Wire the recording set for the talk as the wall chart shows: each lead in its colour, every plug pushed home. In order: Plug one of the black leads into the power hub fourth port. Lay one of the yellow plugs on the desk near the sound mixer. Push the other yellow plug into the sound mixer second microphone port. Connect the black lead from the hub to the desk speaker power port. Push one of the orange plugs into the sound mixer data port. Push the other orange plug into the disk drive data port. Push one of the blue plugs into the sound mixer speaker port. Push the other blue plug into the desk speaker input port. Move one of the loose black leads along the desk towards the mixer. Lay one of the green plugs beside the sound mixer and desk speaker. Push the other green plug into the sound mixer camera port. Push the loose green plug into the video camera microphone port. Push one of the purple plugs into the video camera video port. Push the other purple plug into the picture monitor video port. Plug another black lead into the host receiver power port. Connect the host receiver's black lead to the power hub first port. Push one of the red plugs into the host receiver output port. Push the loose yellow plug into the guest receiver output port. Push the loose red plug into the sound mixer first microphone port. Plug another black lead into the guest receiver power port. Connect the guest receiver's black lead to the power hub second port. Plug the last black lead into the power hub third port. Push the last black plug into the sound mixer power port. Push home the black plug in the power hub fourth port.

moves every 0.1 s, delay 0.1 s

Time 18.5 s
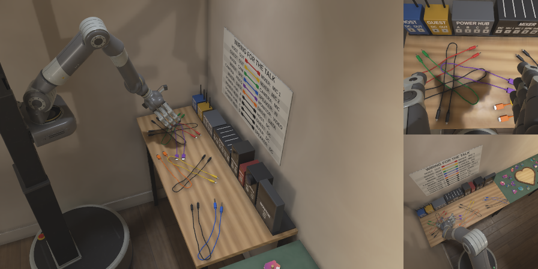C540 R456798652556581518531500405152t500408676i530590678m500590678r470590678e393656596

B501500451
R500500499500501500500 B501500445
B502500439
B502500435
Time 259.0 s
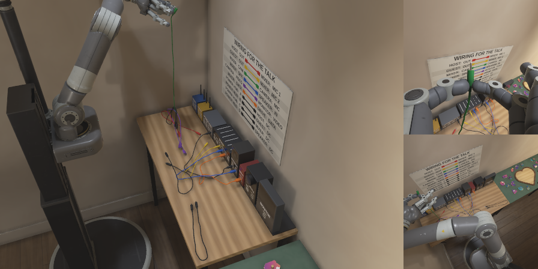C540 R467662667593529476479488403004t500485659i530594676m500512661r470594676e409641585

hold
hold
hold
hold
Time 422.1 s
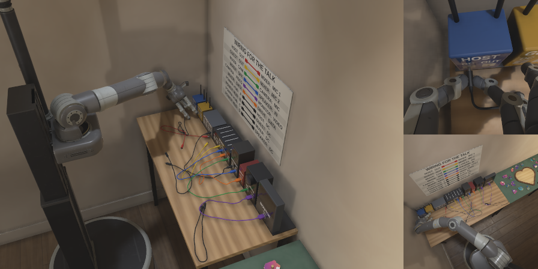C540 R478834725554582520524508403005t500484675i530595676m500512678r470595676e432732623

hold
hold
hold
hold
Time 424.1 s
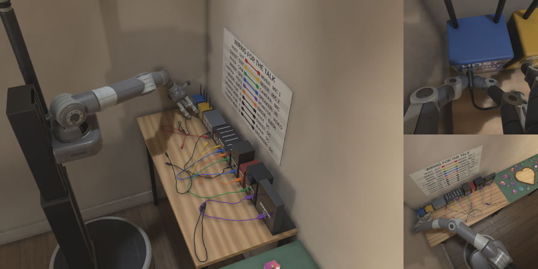C540 R480834726555582519521508403005t500484675i530595676m500513678r470595676e431734625

hold
hold
R502500500500500500500
R500500499t500520491m500470484
Rt500507498m500489496
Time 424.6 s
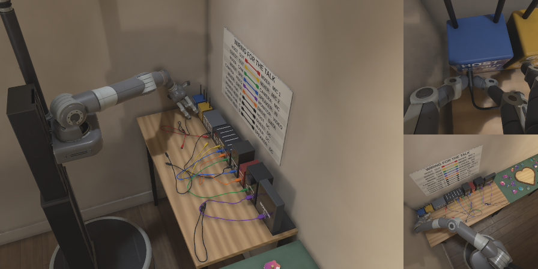C540 R480834726555582519521508403005t500484675i530595676m500512678r470595676e431733625

Rt500499500m500501500
Rt500498500m500502500
Rt500497499m500503499
Rt500496499m500503499
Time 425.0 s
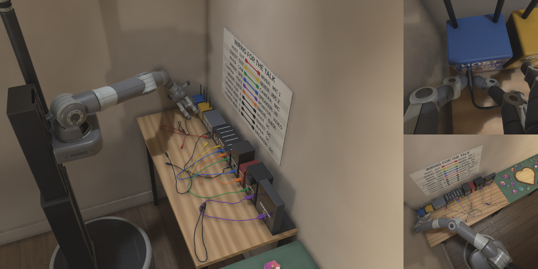C540 R480834725555581519521508403009t500482676i530595676m500515678r470595676e431733624

Rt500495500i500511494m500505500r500514492
Rt500494500i500514493r500520489
Ri500522486r500520488
Rt500495500i500517488r500516489
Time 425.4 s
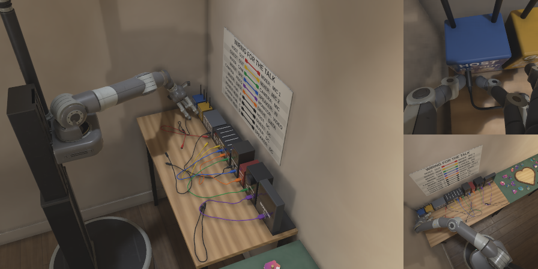C540 R480834725555581519521508403017t500479675i530606670m500519678r470610668e432733624

Rt500495500i500514490r500511492
Ri500508494r500507494
Rt500495501i500504497
R498497502i500501499r500502498
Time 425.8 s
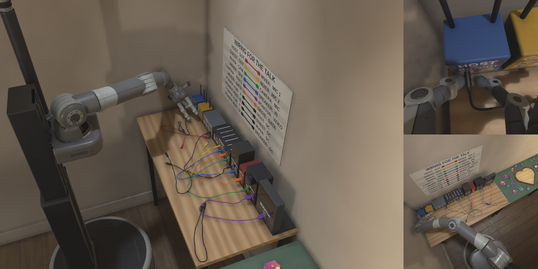C540 R481834725555581519522508403019t500477675i530624658m500520678r470623659e432733624

R498492498i500502498r500504497
R499487492
R499484481499500500500r500502498
R498483470498500500500t500503500
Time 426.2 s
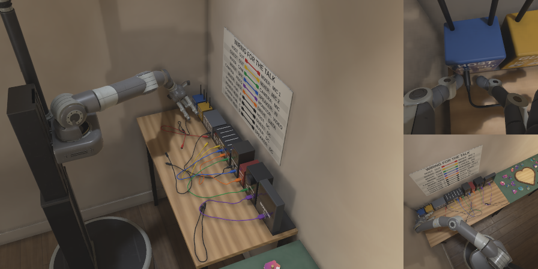C540 R480830722555581519522509403023t500474676i530623659m500520678r470624657e436727620

R497481462497500499500t500504500i500503497e521470473
R494480457496501499500e519468471
R489477455495501500500e515465473
R484474458494500500500e510464476
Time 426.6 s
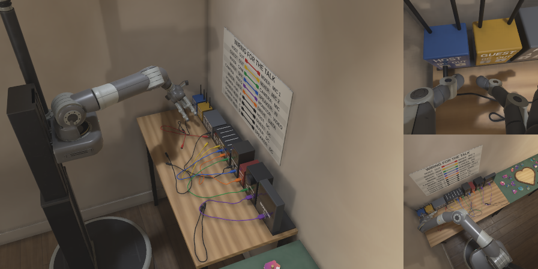C540 R478823707556581517522505403020t500476676i530623659m500520678r470625657e443716611

R475473472494500499500e500467490
R468475488494501499500e491473505
R471481503494501500500e488485514
R478488510496501500500
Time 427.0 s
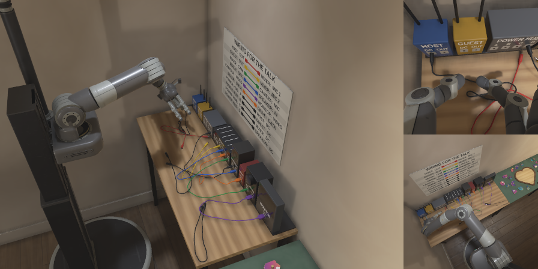C540 R467811695557581511522497402019t500477676i530622659m500520678r470625657e443701607

R489495508
R496498503499500500500
hold
hold
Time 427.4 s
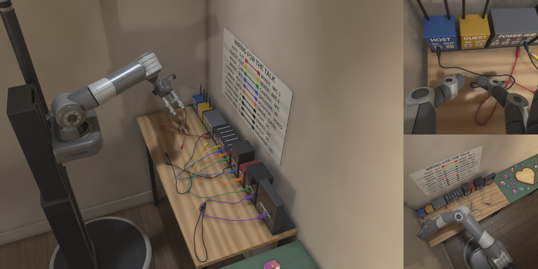C540 R463809697558581508521494402019t500477676i530622659m500520678r470625657e441700609

hold
Rt500490504m500510504
Rt500470507m500533507
Rt500444503m500555503
Rt500444498m500557497
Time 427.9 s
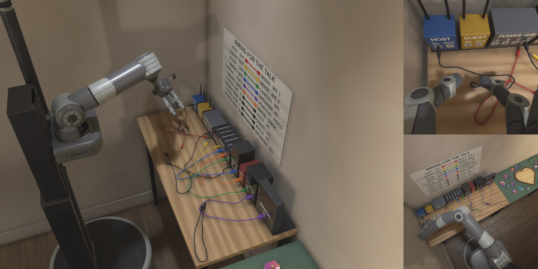C540 R462808697557581508521494402041t500468680i530622659m500532682r470625657e441700609

Rt500455493m500540493
Rt500476494
Rt500488496
hold
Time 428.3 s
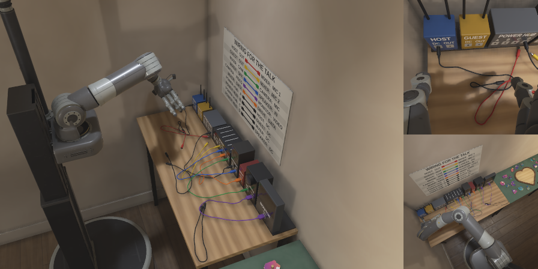C540 R462808697557581508521494402152t500412678i530622659m500588679r470625657e441700609

Rt500502499i500502498m500496500
R501501499499502502500t500512499m500488500
R501502498499504504500t500511499m500488500
R501502498499504504500t500509499i500503497m500490500
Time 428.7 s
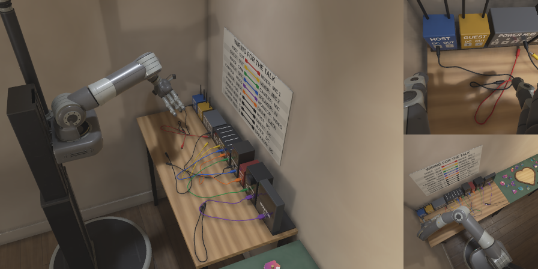C540 R463809697556583506519494402142t500416677i530621660m500581679r470625657e441701610

R501501497499504504500t500508499m500490499
R501503496499507505500t500507500m500489500
R503504495499511505500t500507500m500489500
R503505495499512506500t500507500m500488500
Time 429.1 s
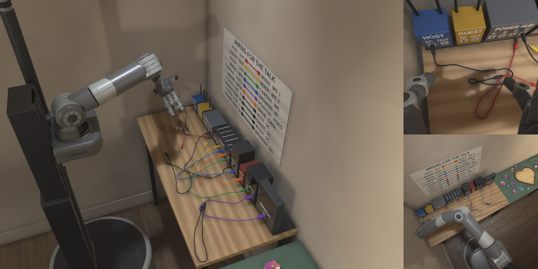C540 R463810696551586501513494401122t500424676i530621660m500570678r470625657e441702610

R502506494499512506500t500507500m500489500
R502506493500513505500t500508500m500489500
R503507493500514504500t500508500m500488500e501510501
R503507493500514504500t500509500m500488497e501510501
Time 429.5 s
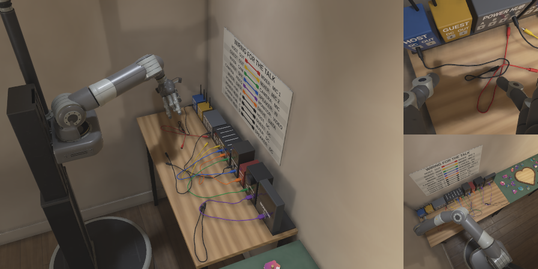C540 R464813692542590490491493401099t500433676i530621660m500555678r470625657e440705612

R503508492500514504500t500509499m500488491
R503508491500514503500t500510500m500487485
R503508491499514501500t500510500m500488486
R503508492499515500500t500509500m500490491
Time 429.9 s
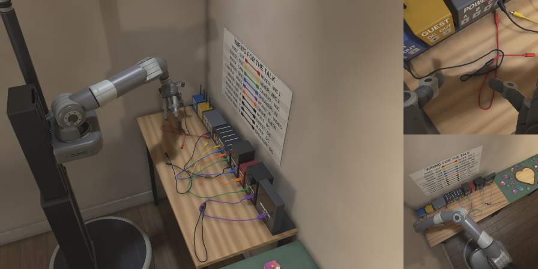C540 R465816689535592483472493404074t500442676i530621660m500539669r470625657e440708613

R502509492499515500500t500511494m500490496
R502510491498514498500t500512489m500491499
R503510492498513497500t500512485m500487500
R503510492497513497500t500513487m500495500
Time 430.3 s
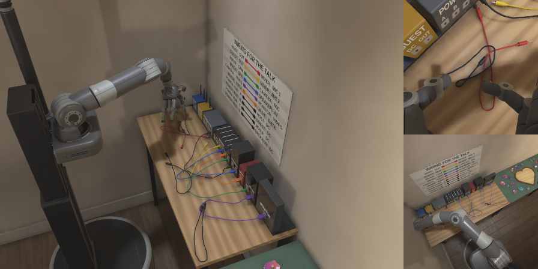C540 R466820685531591474451491413048t500455671i530621660m500526660r470625657e438711616

R503510491497514497500t500509491m500494499
R502510492496513496500t500507496
R503510492495511495500t500505499m500497500
R502511493495511495500t500505501m500498500
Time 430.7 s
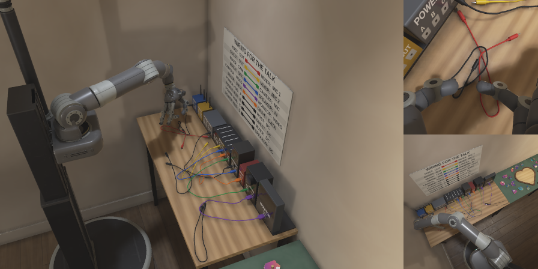C540 R467825681529588463434491426027t500468657i530621660m500519660r470625657e435715621

R502511493495511495500t500508501
R503509494495509496500
R502508495495507497500t500506500
R502508495496506497500t500505500
